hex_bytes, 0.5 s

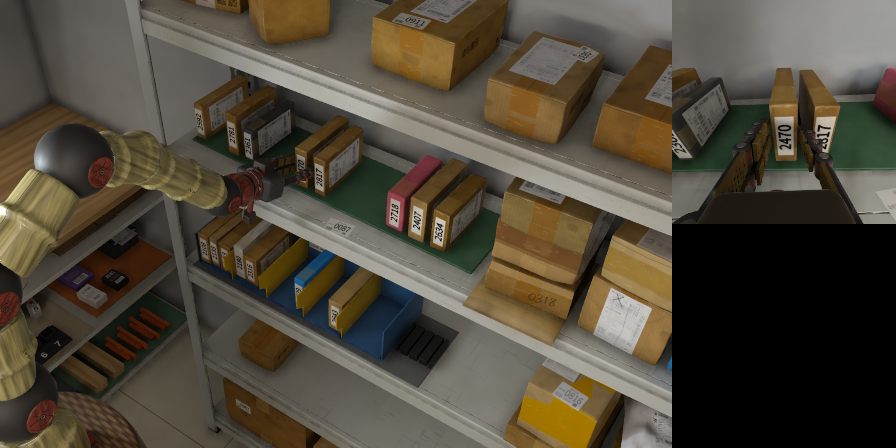R -77 1039 1355, 53 34 77, 82 0 -57, 40. Base. Camera 1483, 0 67 75, 100 0 0

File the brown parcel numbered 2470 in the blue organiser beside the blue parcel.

7FF800805800800800FFF800800800
